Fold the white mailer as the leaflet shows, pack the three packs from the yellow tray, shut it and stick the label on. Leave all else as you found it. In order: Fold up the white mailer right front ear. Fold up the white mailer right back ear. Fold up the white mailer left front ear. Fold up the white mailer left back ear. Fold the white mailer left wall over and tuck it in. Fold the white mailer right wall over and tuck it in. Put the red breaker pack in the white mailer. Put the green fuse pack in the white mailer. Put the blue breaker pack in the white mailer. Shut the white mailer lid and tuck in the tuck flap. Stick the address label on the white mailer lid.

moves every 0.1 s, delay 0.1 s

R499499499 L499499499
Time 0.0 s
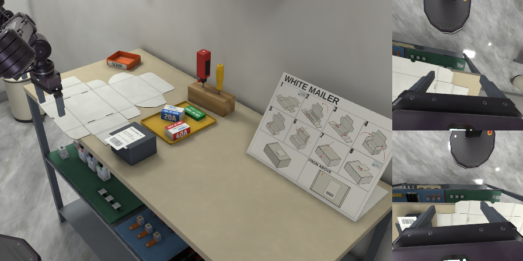C536 R381689539500600500427500568110e392606466 L326694611500600500427500568110e253609617

R499498499 L499498499
R499495500e500495502 L499495500e502496500
R499490500e500490503 L499490500e502491500
R499486499e501486503 L499486499e502486500
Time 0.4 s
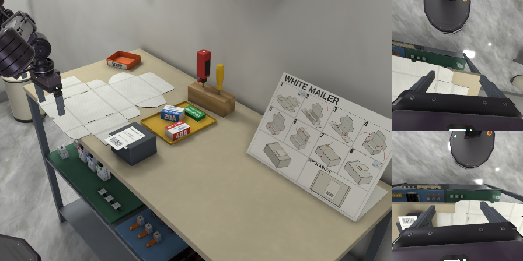C536 R381686539500600500427500568110e392604466 L326691611500600500427500568110e253607617

R499482499e501482502 L499482499e502483501
R499478499e500479502 L499478499e502480500
R499475499e499478502 L499475500e502479499
R499475499e499479502 L499475500e502479499
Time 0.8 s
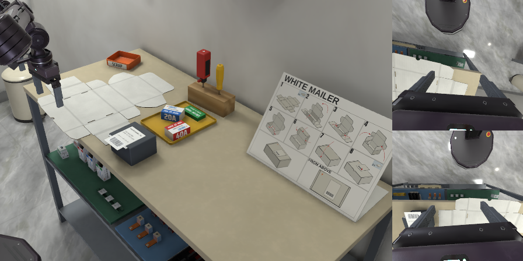C536 R381678539500600500427500568110e392597466 L326684611500600500427500568110e253600617

R499477500e500480502 L499477499e502480500
R499480500e501480503 L499480499e502481500
R499480499e501480503 L499480499e502481500
R499479499e500480502 L499480499e502480500
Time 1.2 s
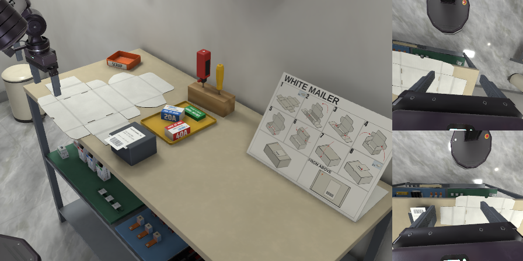C536 R381669539500600500427500568110e392588466 L326674611500600500427500568110e253591617

R499480499e500480502 L499480499e502481500
R499481499e501481503 L499481499e502481500
R498480499e501480503 L499480499e502481500
R499480500e500479503 L499480500e502481500
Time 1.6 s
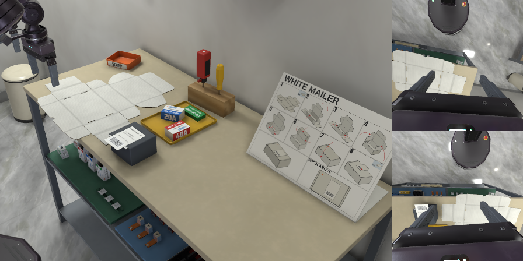C536 R381659539500600500427500568110e392577466 L326664611500600500427500568110e253580617

R499480500e500480503 L499480500e502481500
R499481499e501481503 L499481499e502481500
R499479499e501480502 L499479499e502481500
R499480499e500480502 L498480499e502481501
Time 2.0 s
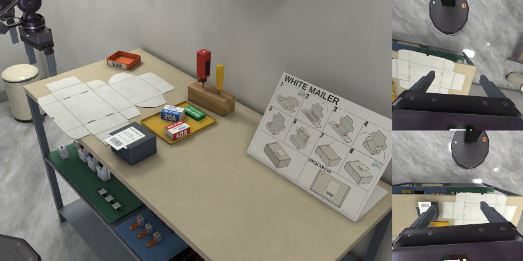C536 R381651539500600500427500568110e392571466 L326656611500600500427500568110e253573617

R499479499e500480503 L499479499e502480500
R498480499e500480503 L499481499e502481500
R498480500e500480503 L499480499e502481500
R499480499e500480503 L498480499e502481500
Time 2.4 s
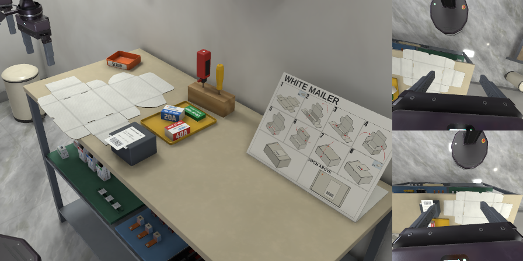C536 R381641539500600500427500568110e392560466 L326646611500600500427500568110e253563617

R499480499e501480503 L499479500e502481500
R499480499e501480503 L499480500e502481500
R499479499e500480503 L499480499e502481500
R499480499e500480503 L499480499e502481500
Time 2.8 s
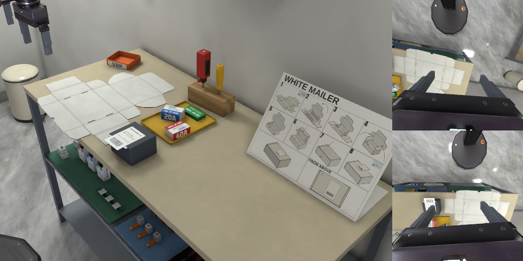C536 R381634539500600500427500568110e392553466 L326639611500600500427500568110e253556617

R499480499e501480503 L499480499e502481500
R499480500e501480503 L499480499e503480500
R499482500e501481503 L499482499e503481501
R498486499e502482504 L499486499e503483502
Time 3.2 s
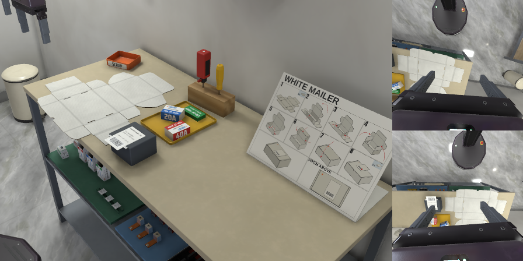C536 R382625539500600500427500568110e392544466 L326630611500600500427500568110e253547617

R498491499e501488503 L498491499e503489501
R499496499e500495503 Le502495500
L499498500
hold
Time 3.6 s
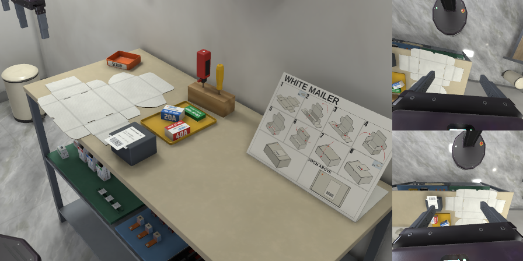C536 R381622539500600500427500568110e392539466 L326627611500600500427500568110e253542617

hold
R495523500500500500460 L503522495500513497482
R490548501501500500500 L507546491500526494500
R489558502501500501500e513520518 L509556490500531493500
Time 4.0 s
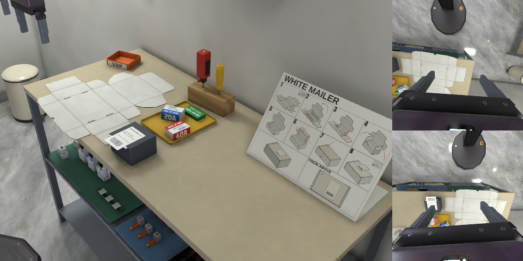C536 R379633539500600500427500568110e395543469 L328637609504600499441503581110e254547619

R490556502e515527519 L510555490501531493500e510521509
R489556501501500501500e518539519 L509554489501531492500e512522508
R489556500e518545516 L509553488500531492500
R489556500502500500500e513546516 L508553488500531492500e511535509
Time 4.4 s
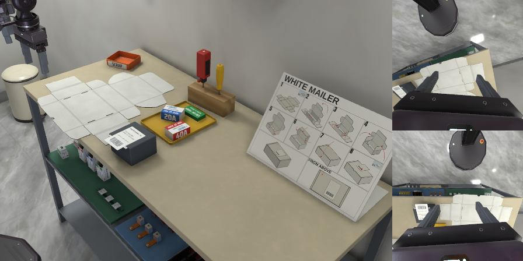C536 R376655540498600501427498568079e400553475 L332658606513599496479506598092e257554622

R489556500e510547515 L508554488501530493500e511540509
R489556501501500501500e506548513 L508554489501530493500e511542507
R489556501501500501500e502544515 L508553489500531492500e510543504
R489555501e499542512 L508552489500530492500e511542500
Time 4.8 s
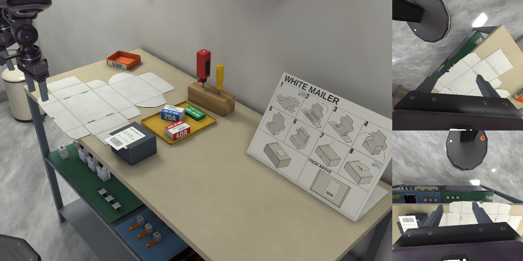C536 R372680541497600502427497568070e405574482 L336683601519597489526505596092e262570626

R489552501 L507550489501529493500
R491546500501500501500 L506544490501526494500e514537495
R493537500 L505534492500521495500
R496520500501500500500 L502519495500511497500
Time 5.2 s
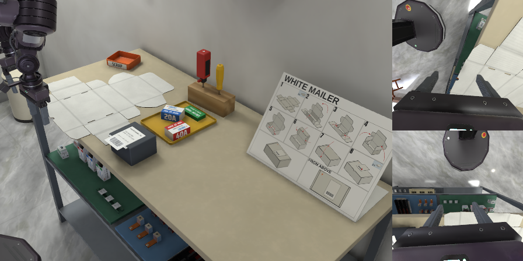C536 R368704542496600503427495568070e403592488 L340705596522595480566501575092e269589624

R498505499 L500505498
R499499499
hold
hold
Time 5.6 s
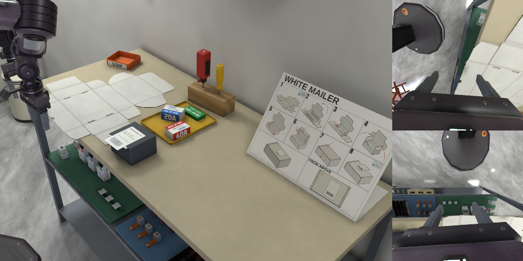C536 R367706542496600503427495568070e403593488 L340707596523595479568500573092e269590624

hold
R499498500
L499498499
hold
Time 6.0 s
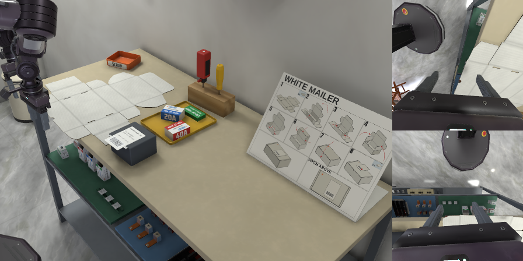C536 R367706542496600503427495568070e403593488 L340707596523595479568500574092e269590624

hold
hold
L499499500500501500500 B502500499
B509501495
B519503489
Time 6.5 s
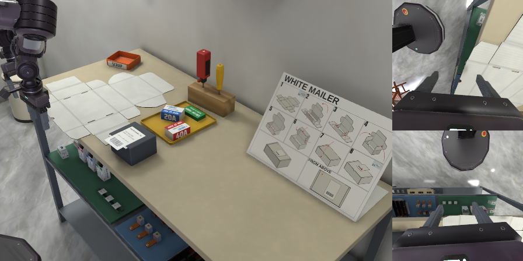C536 R367706542496600503427495568070e403593489 L340706596523595479568500573092e269590624

L501501501 B528504484
B535505481
B539505479
B541505477
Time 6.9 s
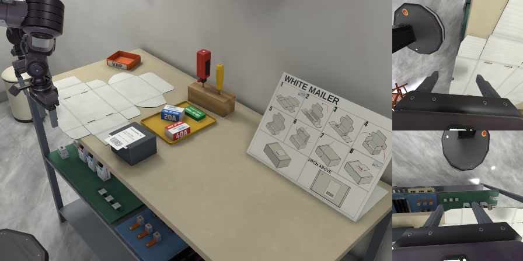C536 R377706548497600504431495572070e411593494 L353707604521595478572500569092e287590637

B541505477
B538505478
B533504481
B526503485
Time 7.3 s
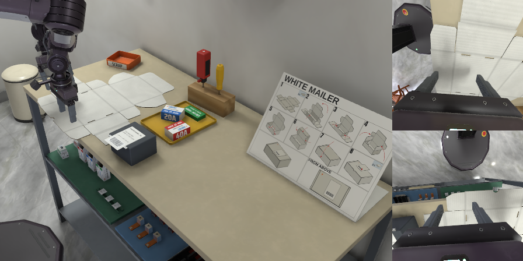C536 R389706555497600504435495576070e419593498 L368707612520595476576500565092e301590648

B517502490
B508501496
hold
hold
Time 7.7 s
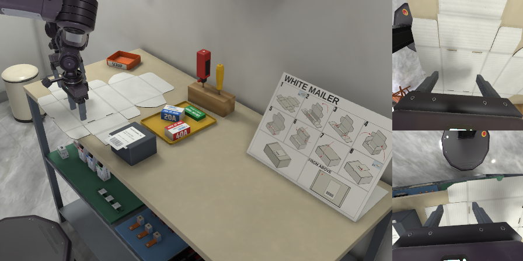C536 R396706558497600504438495578070e424593499 L377707615519595476578500562092e311590654

hold
hold
hold
hold
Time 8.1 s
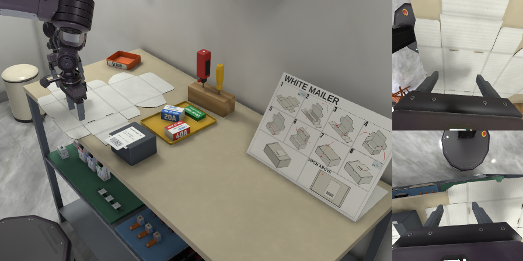C536 R395706557497600504438495578070e423593500 L376706615519595476578500562092e311590653

hold
hold
hold
R498510499e498511500 L506515496
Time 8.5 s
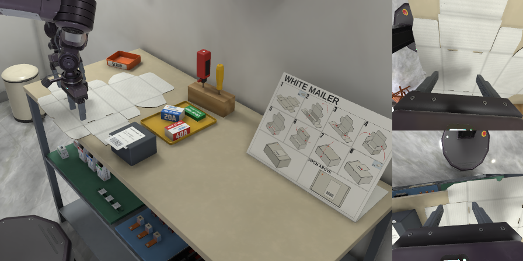C536 R396706558497600504438495578070e424593500 L377707615519595476578500562092e311590653

R498520499e496520499 L514530493
R499524498 L515532493
R499522498 L513525494
R498519498 L509519495
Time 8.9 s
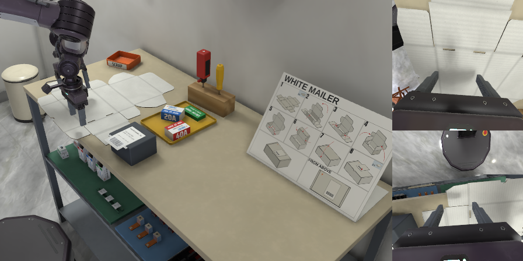C536 R395713557497600504438495578070e422599500 L381717613519595476578500562092e317598648

R497515499 L505513496
R497508499 L502509498
L500508500
L499511500e499514495
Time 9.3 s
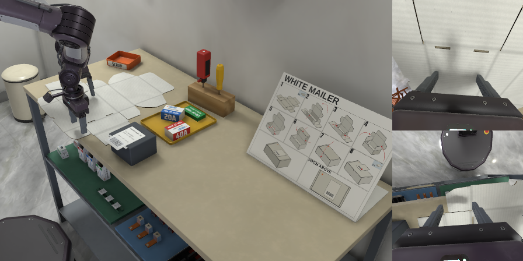C536 R395720557497600504438495578070e421603501 L385724611519595476578500562092e320603644

L499512500e499516494
L498512500
hold
hold
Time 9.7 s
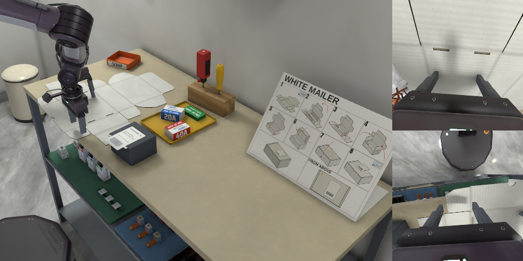C536 R394719557497600504438495578070e421603501 L385725611520595476578500562092e320606643

hold
hold
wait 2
R501500500
hold
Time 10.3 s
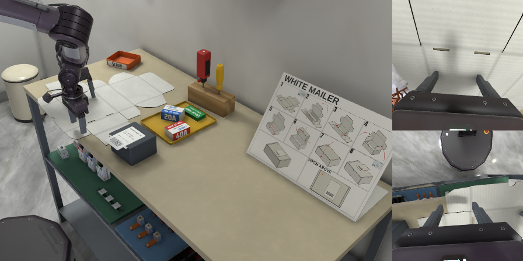C536 R395720557497600504438495578070e421603501 L385725611519595476578500562092e320606643

hold
hold
R501506500
R501512500
R501512500
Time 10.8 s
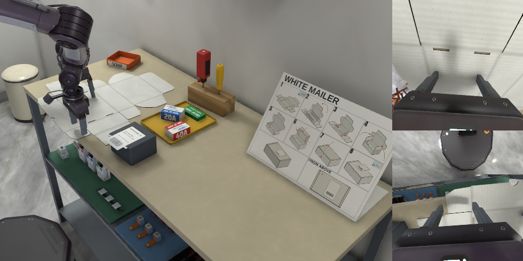C536 R395722557497600504438495578070e421604501 L385725611519595476578500562092e320606643

R501508501
R500507502
R498508503
R498505504
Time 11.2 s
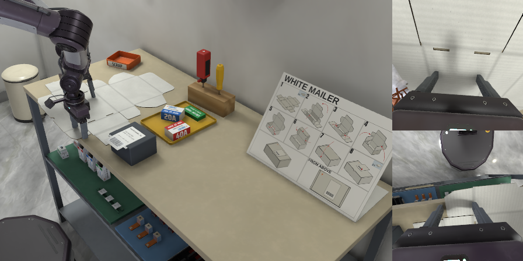C536 R395726557497600504438495578070e420606503 L385725611519595476578500562092e320606643

R497502504
R497501505
R497499504502500501500
R497493504504500503500e503493494
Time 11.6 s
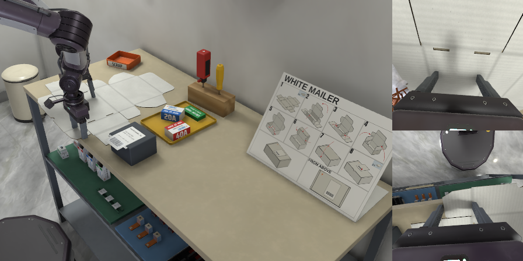C536 R394726558497600504438495578070e419607504 L385725611519595476578500562092e320606643

R498487503505500505500
R497483504507500506500
R496481505508500506500
R494482507506500505500
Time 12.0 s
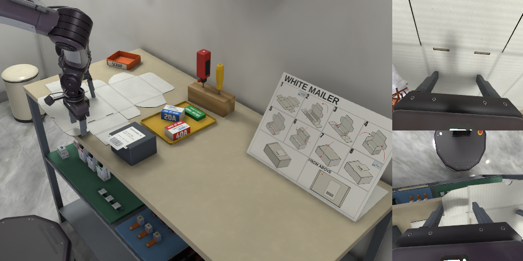C536 R394721559491599511439486578071e421604499 L385725611519595476578500562092e320606643

R493483509504500503500
R492485510503500502500
R493488508502500502500
R500492499505499504500
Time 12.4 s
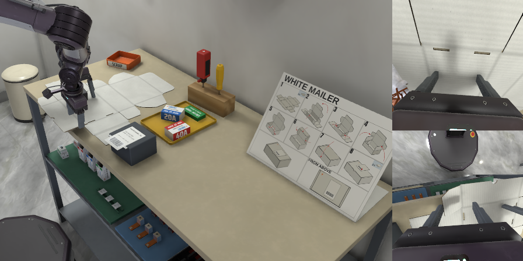C536 R392713561488598516439480577070e422601494 L385725611519595476578500562092e320606643

R509499488508500507500
R513515484510500509500e496501471
R510527488510500509500e495508483
R501522499508500506500
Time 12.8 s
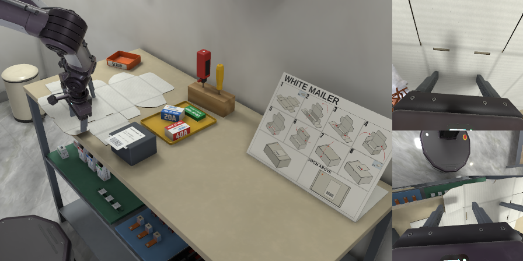C536 R396719556477593529442463573070e420601484 L385725611519595476578500562092e320606643

R493508510505500503500
R489493514
R489483515
R487480517
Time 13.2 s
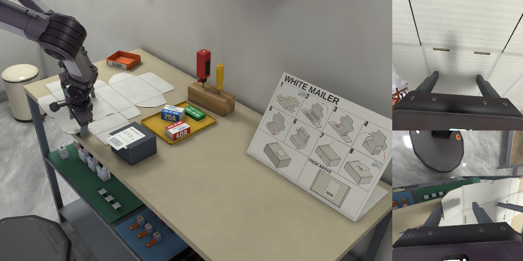C536 R393719560474591533443458571071e420603484 L385725611519595476578500562092e320606643

R485483519501500501500
R484488521
R483492521502500502500e501503515
R482497523504500503500e500505515
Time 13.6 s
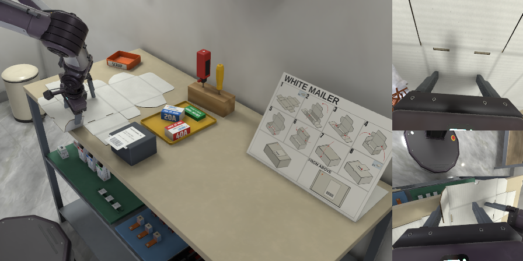C536 R385712569473590534444456570070e421603489 L385725611519595476578500562092e320606643

R483502522505500504500e498510514
R483509521504500504500e496515515
R485515519504500503500e495516516
R489516514
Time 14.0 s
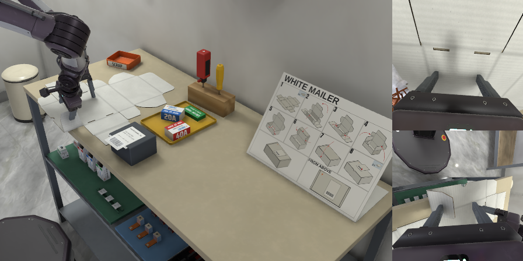C536 R378715578469586540446449567070e419608495 L385725611519595476578500562092e320606643

R493514509
R496508505
R499501501
R502490498499500499500
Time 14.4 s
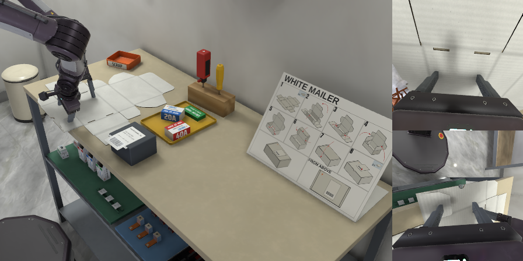C536 R377719580469586540446449567070e418611498 L385725611519595476578500562092e320606643

R508480496497500498500
R526476504496501494500
R544479514495501490500e507480513
R555490520497502487500e505484517
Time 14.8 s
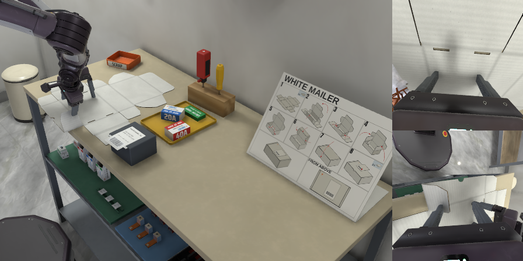C536 R384711581475590537444456570070e420606497 L385725611519595476578500562092e320606643

R559503519499503484500e502492515
R560511514499504482500e499500515
R561513510498504481500e498501517
R560515507498504481500e497503518
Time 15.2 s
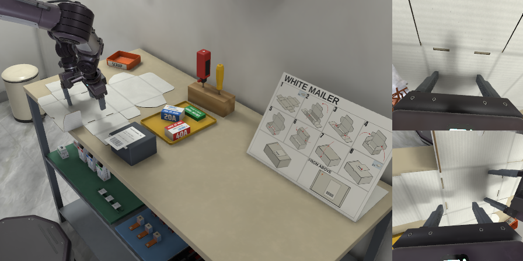C536 R410712588499594534438473574070e421602504 L385725611519595476578500562092e320606643

R559514506498504482500e496505519
R551512505497503484500e495506518
R541510504498502487500e494508516
R523506502499501492500e496505510
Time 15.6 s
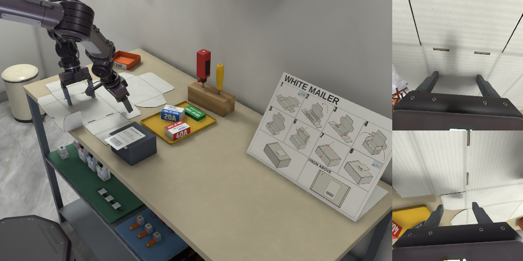C536 R436718590527592530438493578070e419604513 L385725611519595476578500562092e320606643

hold
hold
hold
hold
